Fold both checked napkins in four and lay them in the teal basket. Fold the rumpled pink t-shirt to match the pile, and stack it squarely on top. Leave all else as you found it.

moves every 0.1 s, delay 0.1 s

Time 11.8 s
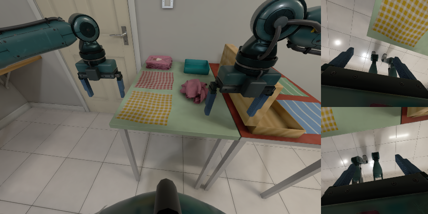C541 R547560313500600500600500496110e614516279 L450567345500600500600500497110e395523294 E502541

hold
E510503
E534512
E568523
E599533
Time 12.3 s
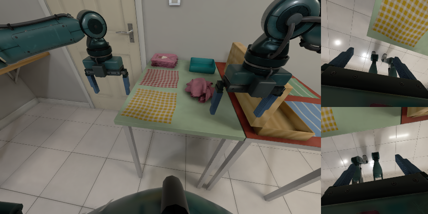C542 R553559310500600500599500489110e617515271 L458567348500600500599500490110e400523301 E506542

E619540
E622541
E605535
E573525
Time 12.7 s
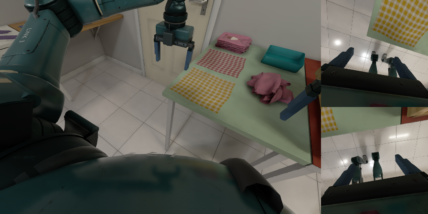C552 R585556278500600500583500444110e624512214 L519563356500600500583500445110e445519341 E534551

hold
hold
hold
hold
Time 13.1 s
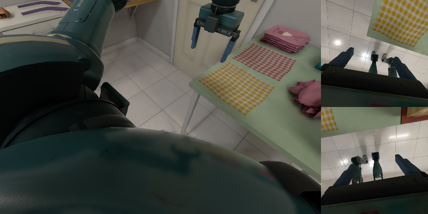C555 R592554262500600500571500430110e619510192 L542562351500600500571500430110e468518351 E545555

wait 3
E510490
E535466
E569435
E597408
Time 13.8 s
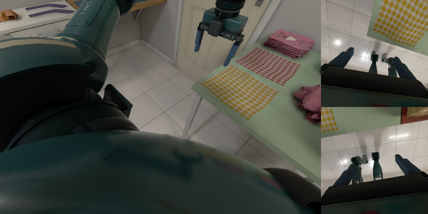C553 R594555258500600500568500427110e617511186 L547563349500600500568500427110e473519351 E547553

E610396
E603403
E577428
hold
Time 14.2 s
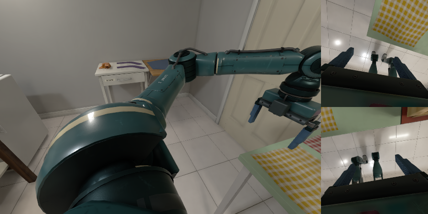C530 R597564213500600499533499405110e589520138 L591572315500600500533500406110e524528348 E571530

hold
hold
hold
hold
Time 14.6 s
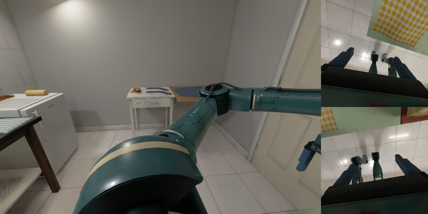C522 R594567198500600499518500402110e575523125 L604575299500600500518500402110e542531342 E580522

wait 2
E493503
E474510
E445521
E412533
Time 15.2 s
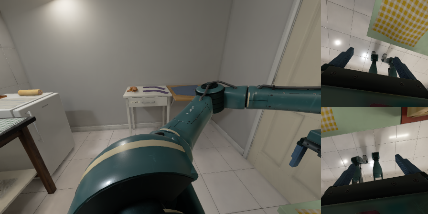C523 R595567203500600499523500403110e580523129 L600575305500600500523500403110e536531344 E577523

E382544
E360553
E346558
E341560
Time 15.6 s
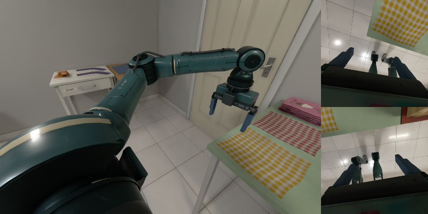C534 R594562251500600500566500425110e616518179 L551570343500600500566500425110e476526348 E549534

E347557
E363551
E389541
E421530
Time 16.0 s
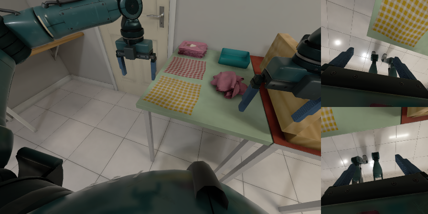C548 R561557305500600500598500479110e621513260 L471565353500600500598500479110e408521312 E512547

E454517
hold
hold
hold
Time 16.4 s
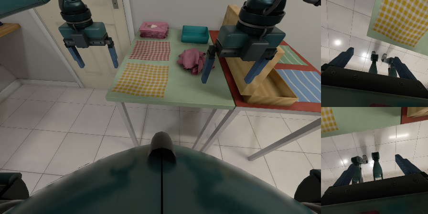C552 R544556317500600500600500500110e612511285 L446563345500600500600500500110e393519293 E500552

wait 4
B500501499
B500503498
B500505497
B500507497
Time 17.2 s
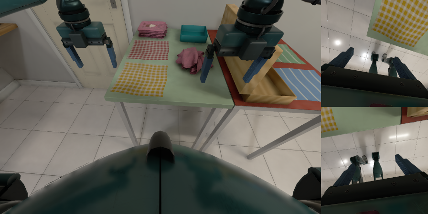C552 R543556317500600500600500500110e612511286 L445563345500600500600500501110e392519292 E500552

B499509496
B499511494
B499512493
B500514492
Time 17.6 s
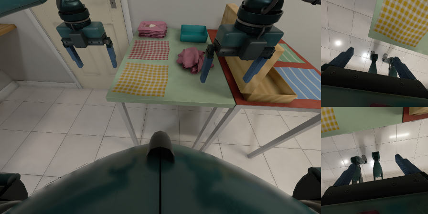C552 R543555317500600500600500500110e612511286 L445563345500600500600500501110e393519292 E500552

B500516491
B499518490
B499520489
B499521488
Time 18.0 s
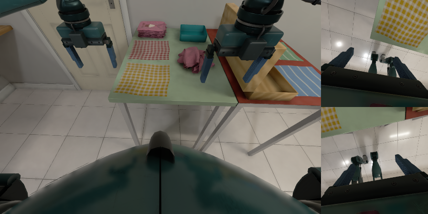C552 R543556317500600500600500500110e612511286 L445563345500600500600500501110e393519292 E500552

B499523487
B499524487
B499526486
B499527485
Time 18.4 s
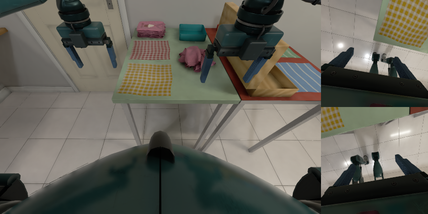C552 R543556317500600500600500500110e612511286 L445563345500600500600500501110e392519292 E500552

B499529484
B499531483
B499532482
B498533482
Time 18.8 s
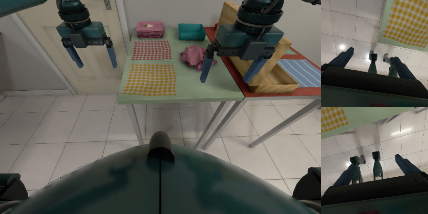C552 R543555317500600500600500500110e612511286 L445563345500600500600500501110e392519292 E500552

B498534481
B499535481
B499536480
B499537480
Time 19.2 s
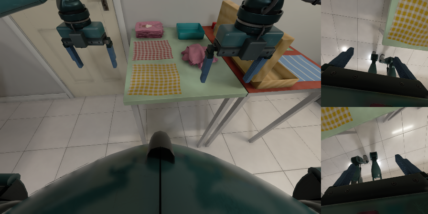C552 R543555317500600500600500500110e612511286 L445563345500600500600500501110e393519292 E500552

B499538479
B499539478
B498539478
B498540478
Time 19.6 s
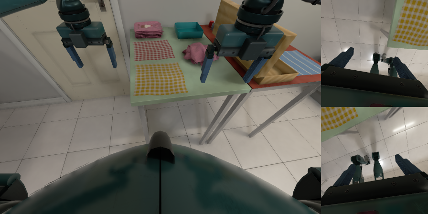C552 R543555317500600500600500500110e612511286 L445563345500600500600500501110e393519292 E500552

B499540478
B499541477
B499541477
B499542477
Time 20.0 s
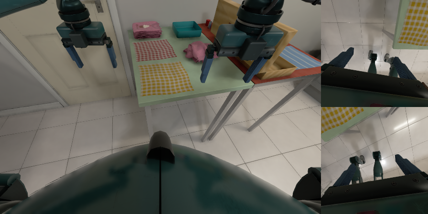C552 R543556317500600500600500500110e612511286 L445563345500600500600500501110e393519292 E500552

B499542477
B498542477
B498542477
B498542476
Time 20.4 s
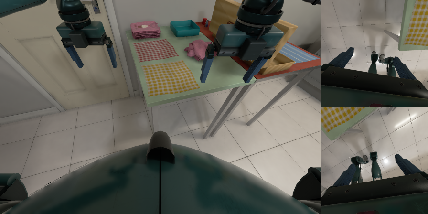C552 R543555317501600500600499500110e612511286 L445563345500600500600500501110e393519292 E500552

B499542476
B499542477
B499541478
B499541478
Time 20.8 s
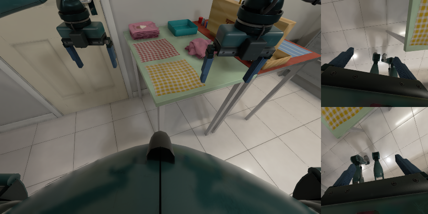C552 R543555317500600500600500500110e612511286 L445563345500600500600500501110e393519292 E500552

B499540478
B498539478
B498539478
B499538478
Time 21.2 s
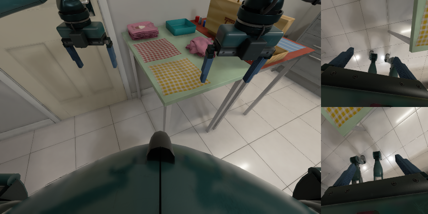C552 R543555317501600500600499500110e612511286 L445563345500600500600500501110e393519292 E500552

B499538479
B499536480
B499536481
B499534481
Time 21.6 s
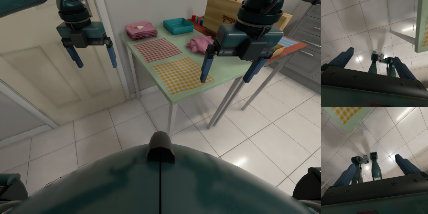C552 R543556317500600500600500500110e612511286 L445563345500600500600500501110e393519292 E500552

B498533481
B498532482
B499531483
B499530484
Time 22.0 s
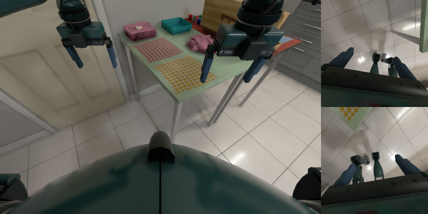C552 R543555317500600500600500500110e612511286 L445563345500600500600500501110e392519292 E500552

B499528484
B499527485
B499525486
B499524487
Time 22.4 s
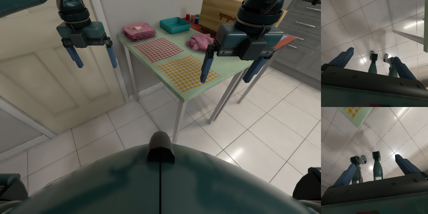C552 R543555317500600500600500500110e612511286 L445563345500600500600500501110e393519292 E500552

B499522488
B499520489
B499518490
B499517491
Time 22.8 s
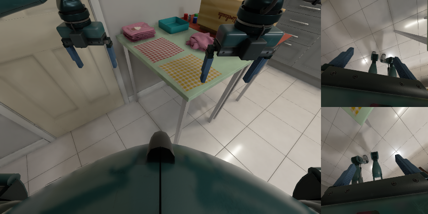C552 R543555317501600500600499500110e612511286 L445563345500600500600500501110e393519292 E500552

B500515491
B500513492
B499511494
B499510495
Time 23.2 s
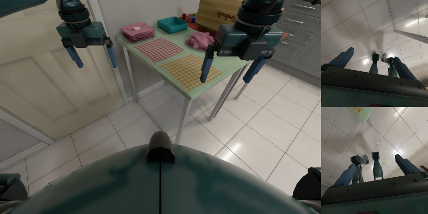C552 R543555317501600500600499500110e612511286 L445563345500600500600500501110e393519292 E500552

B500508496
B500506497
B500504498
hold
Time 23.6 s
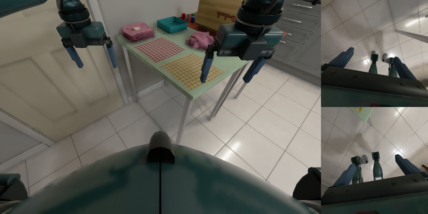C552 R543556317501600500600499500110e612511286 L445563345500600500600500501110e393519292 E500552

hold
hold
hold
B501502498
